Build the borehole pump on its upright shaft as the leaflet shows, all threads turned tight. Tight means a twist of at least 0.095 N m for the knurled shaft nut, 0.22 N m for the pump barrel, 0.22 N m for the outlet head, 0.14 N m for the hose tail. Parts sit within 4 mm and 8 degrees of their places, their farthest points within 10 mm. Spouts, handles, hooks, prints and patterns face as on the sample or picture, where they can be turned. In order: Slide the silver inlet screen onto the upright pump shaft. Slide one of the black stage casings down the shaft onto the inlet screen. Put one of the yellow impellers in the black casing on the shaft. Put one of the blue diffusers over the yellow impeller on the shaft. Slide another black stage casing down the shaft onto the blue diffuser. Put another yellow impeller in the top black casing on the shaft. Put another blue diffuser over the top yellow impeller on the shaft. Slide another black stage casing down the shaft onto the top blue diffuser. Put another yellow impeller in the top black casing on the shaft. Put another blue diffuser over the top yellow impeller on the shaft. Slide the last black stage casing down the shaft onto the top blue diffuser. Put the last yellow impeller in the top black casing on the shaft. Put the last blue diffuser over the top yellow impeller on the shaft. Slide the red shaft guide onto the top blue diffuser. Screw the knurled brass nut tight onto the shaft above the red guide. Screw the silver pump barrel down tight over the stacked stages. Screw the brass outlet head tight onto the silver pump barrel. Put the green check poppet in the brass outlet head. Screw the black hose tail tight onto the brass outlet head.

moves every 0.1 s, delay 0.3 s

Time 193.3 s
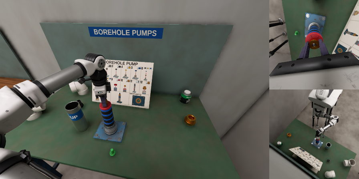C537 R461598350500600500505500600032e424549269 E505536

R500500501500552500500
R500500501500552500500e498508503
R500500501500552500500e500501501
R500500501500551500500
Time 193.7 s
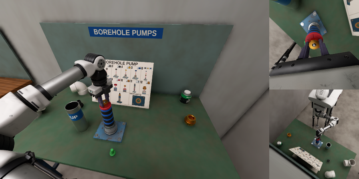C537 R461598350500600500573500568032e422556271 E505536

R500500501500551501500e500501500
R500500500500552501500e500498499
R500500500500552501500
R500500500500551501500e501496499
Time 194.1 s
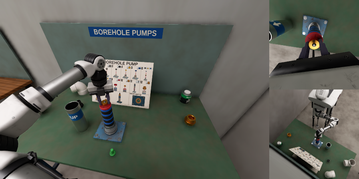C537 R461598350500600500600500508032e422557271 E505536

R500500500500551501500e501494498
R500500500500551501500
R500500500500551501500e500499499
R500500500500552501500e501496499
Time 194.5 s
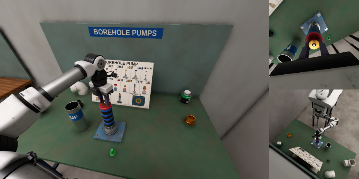C537 R461598350500600500570500429032e422556271 E505536

R500500500500550501500
R499500500500544501500e500501501
R499500500500535500500e501493497
R499500500500520500500
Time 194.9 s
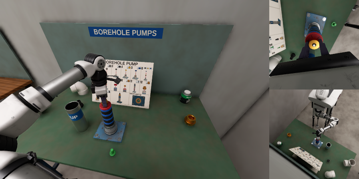C537 R461598350500600500512500401032e422558271 E505536

hold
hold
R499500500500509501500
R499500500500519501500
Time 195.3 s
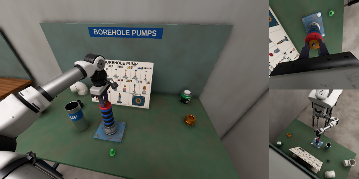C537 R461598350500600500479500402032e422556271 E505536

R499500500500526500500
R500500500500530500500e500499499
R500500499500529500500e502490497
R500500499500524500500
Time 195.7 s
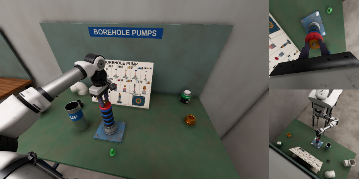C537 R461598350500600500458500409034e422558271 E505536

R500500499500515500500
hold
hold
R500500499500500500516
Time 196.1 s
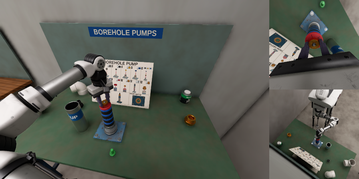C537 R461598350500600500430500428035e422556271 E505536

hold
hold
hold
hold
hold
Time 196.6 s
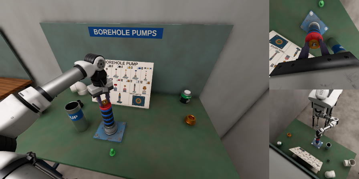C537 R461598350500600500430500429038e422556271 E505536

R500500501500498500500
R500500500500489500500
R500500500500479500500
R500500500500470500500
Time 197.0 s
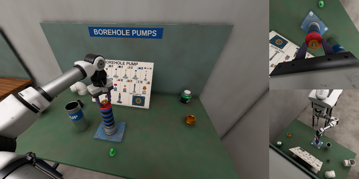C537 R461598350500600500432500426051e422556271 E505536

R500500500500464500500
R500500500500466500500
R500499500500473500500
R501496500500484499500
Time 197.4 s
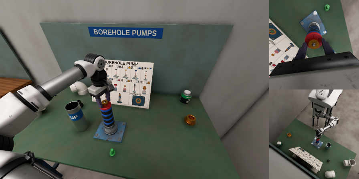C537 R461598350500600500466500406051e423553270 E505536

R501492500500492498500
R500484500500494497500
R497479500500492496540
R488483501500490495540
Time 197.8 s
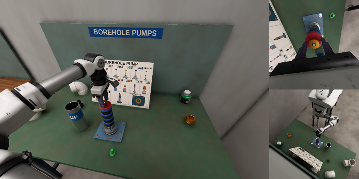C537 R461596350502600500494500400051e424550269 E505536

R477492502500488494540e497500489
R466501503501486493540
R459507504501485493533
R455510505501485493500
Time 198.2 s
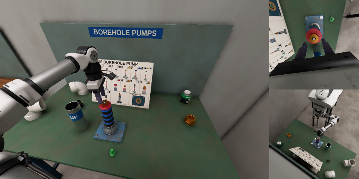C537 R454590351510600501511500401069e424548266 E505536

R455510506502485493500
R454510505503485493500
R455510505503485494500
R456509505503485494500
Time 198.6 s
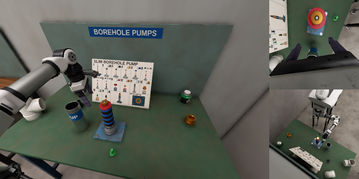C537 R437593352519598506530500405094e420554261 E505536

R459509506503486494500
R467512505503489496500
R478514503502491497500
R489513501501494498500
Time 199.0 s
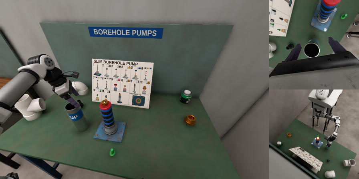C537 R416598355527595516553500415094e418561259 E505536

R496510501501497499500
R499506501
hold
R500501500
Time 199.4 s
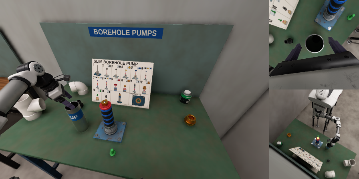C537 R412603355528594520559500419094e417565258 E505536

hold
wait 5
R501505500
R501511500
R500517500
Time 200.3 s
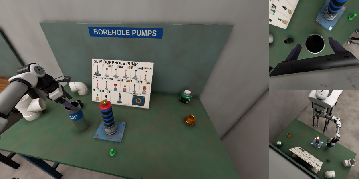C537 R412603355528594520559500419094e417565257 E505536

R499520499
R500518499
R500513500
R500507501
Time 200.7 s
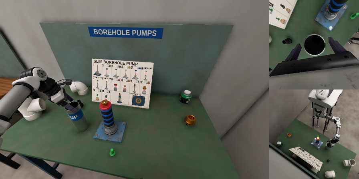C537 R412610355528594520559500419094e416569257 E505536

hold
hold
R500500499500500500470
hold
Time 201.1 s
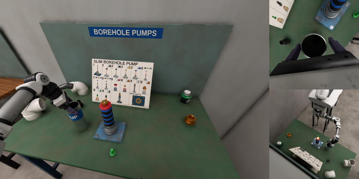C537 R412614355528594520559500419094e416570256 E505536

R500500500
hold
hold
hold
hold
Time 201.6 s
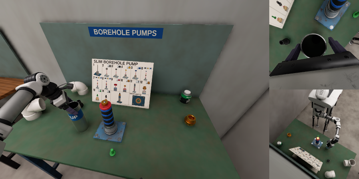C537 R412614355528594520559500419086e416570256 E505536

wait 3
R500495500500499500500
R500488500500497500500
R500474500501496500500
R501462500501494500500
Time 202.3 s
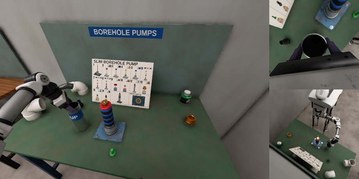C537 R412614355528594520559500419075e416570256 E505536

R502451503501492500500
R505448508501491500500
R512450515501491500500
R517456522500491500500e512472519
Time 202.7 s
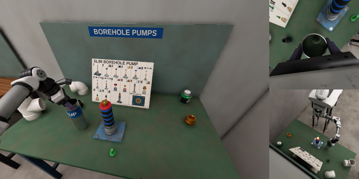C537 R412603355526594522565500424075e417563256 E505536

R521458526500491501500
R521459527501491501500
R521459526501491500500
R521459523501491500500
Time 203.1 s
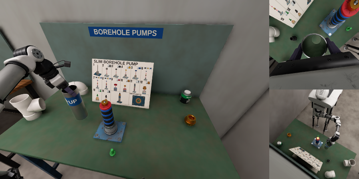C537 R418583363523594525575499433075e422551265 E505536

R523457516501490500500e515484519
R525456505501489500500e511487511
R526459490500489500500e504492499
R526463477500489500500e498496489
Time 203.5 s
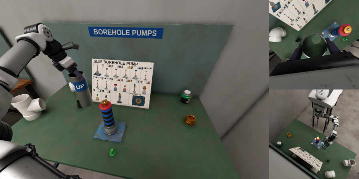C537 R427566374519594528583500445075e429543275 E505536

R523469467501490500500e492502482
R523474462501491500500e490505479
R527480463500491499500e492504482
R534485467500492499500e495502486
